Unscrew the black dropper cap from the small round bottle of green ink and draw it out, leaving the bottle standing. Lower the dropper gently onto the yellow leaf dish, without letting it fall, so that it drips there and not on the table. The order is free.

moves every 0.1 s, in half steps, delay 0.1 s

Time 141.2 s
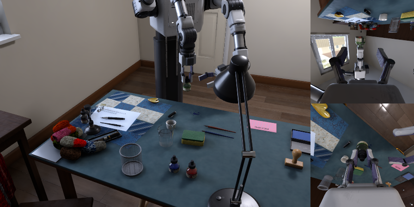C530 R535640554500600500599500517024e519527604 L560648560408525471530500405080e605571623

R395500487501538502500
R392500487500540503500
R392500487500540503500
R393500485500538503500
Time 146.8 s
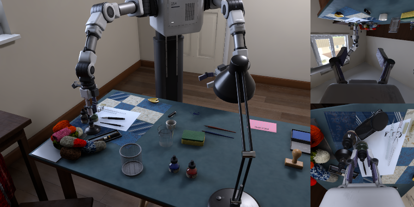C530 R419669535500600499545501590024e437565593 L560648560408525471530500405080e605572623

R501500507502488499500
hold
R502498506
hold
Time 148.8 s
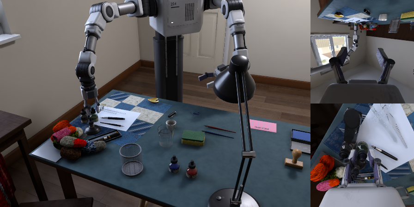C530 R419669535500600500595500532034e436564594 L560648559408525471530500405080e605572623

R498496507479522496500
R499496508473514496500
R500496510471514495500
R500496510469516497500
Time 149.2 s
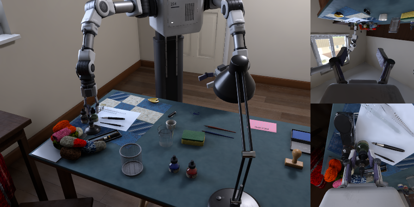C530 R419669536502599484599500514034e430559598 L560648559408525471530500405080e605572623

R500496510470516498500
R503496510474514500500
R503496510477512500500
R503496510479510499500
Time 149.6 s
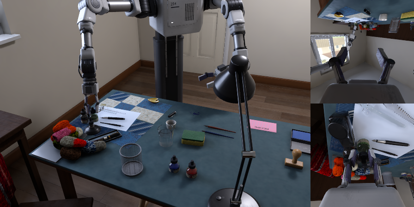C530 R418669537500593464600501503034e420557606 L560648559408525471530500405080e605572623

R505498509482508499500
R505500509486508501500
R505498509486508501500
R503498507486506501500
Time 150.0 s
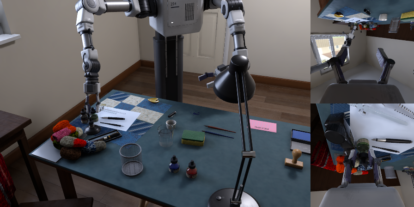C530 R419670538498588453600501496034e415558610 L560648559408525471530500405080e605572623

R501498504486506501500
R500498503490504500500
R501496502494502499500
R501494502
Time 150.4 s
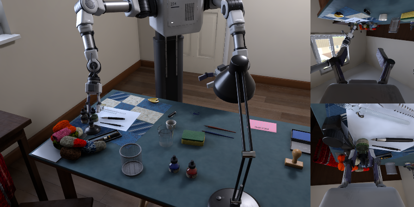C530 R419670538496584446600500493034e413559612 L560648559408525471530500405080e605572623

hold
R500494503500500500466
hold
hold
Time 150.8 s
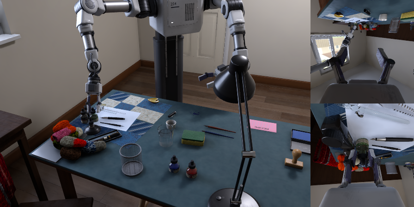C530 R419670538496584446600500493030e413559612 L560648559408525471530500405080e605572623

hold
hold
hold
hold
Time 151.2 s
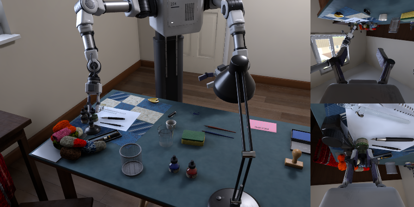C530 R419670538496584446600500493024e413559612 L560648559408525471530500405080e605572623

hold
R501492504
hold
R501492504
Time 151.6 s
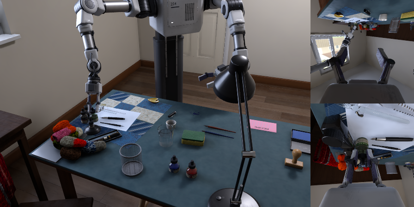C530 R419670538496584446600500493024e413559612 L560648559408525471530500405080e605572623

R501494504
hold
hold
R500488503
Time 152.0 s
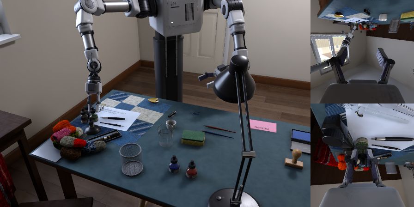C530 R419670538496584446600500493024e413559613 L560648559408525471530500405080e605572623

R500476503
R500458503
R500442503498500501500
R500438503
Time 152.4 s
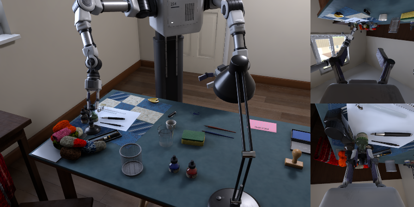C530 R419664538496584446600500492024e409558617 L560648559408525471530500405080e605572623

R501442504
R501460504
hold
R500496503500500500500
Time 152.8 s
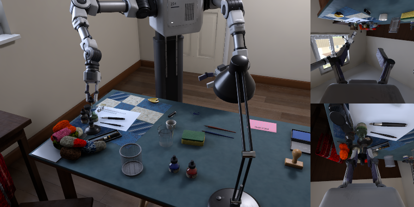C530 R420654538496584445600500493024e401561627 L560648560408525471530500405080e605572623

hold
hold
R499494506
hold
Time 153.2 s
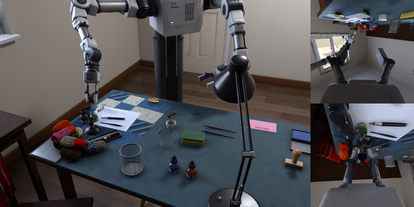C530 R420655538496584446600500492024e401561627 L560648559408525471530500405080e605572623

R502494506502498499500
R506490508507494499500
R514482512516488500500
R529476517523482500500
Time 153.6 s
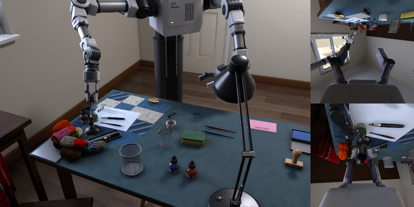C530 R420654539498586449600500496024e401560627 L560648559408525471530500405080e605572623

R543472525528478500500
R555476530530476502500
R563482534530476502500
R566488534531476503500
